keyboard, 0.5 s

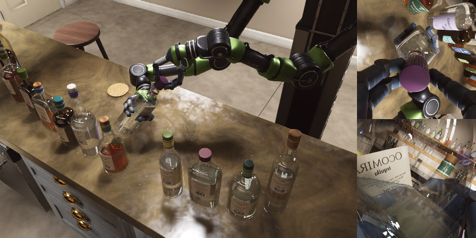R -189 807 856, -19 -16 -97, -76 -59 25, 24, tips 0 -20 141, 12 20 142, -12 22 143. L -88 693 906, -60 80 -5, -80 -59 12, 25, tips 0 21 143, 12 -22 146, -12 -20 145. Camera 959, -3 70 72, 100 4 0

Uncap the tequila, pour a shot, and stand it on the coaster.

R> x14 L> d37 r33 s5 l2 x15
